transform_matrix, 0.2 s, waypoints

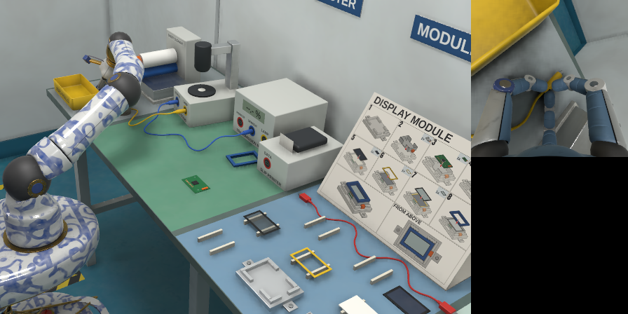R 466 552 8, 2 59 -81, 87 38 30, 10, tips 0 -12 133, 11 6 133, -12 7 133. Base. Camera -131 -1221 847, 47 72 -52, 86 -51 6
matrix: -0.486 0.874 0.017 0.466 0.712 0.384 0.587 0.552 0.507 0.297 -0.809 0.008; gripper: 0.010; thumb: 0.000 -0.012 0.133; index: 0.011 0.006 0.133; middle: -0.012 0.007 0.133
base: 0.000 0.000 0.000

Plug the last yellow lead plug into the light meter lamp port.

matrix: -0.486 0.874 0.017 0.466 0.713 0.385 0.586 0.552 0.506 0.297 -0.810 0.004; gripper: 0.004; thumb: 0.000 -0.010 0.133; index: 0.011 0.007 0.133; middle: -0.008 0.004 0.133
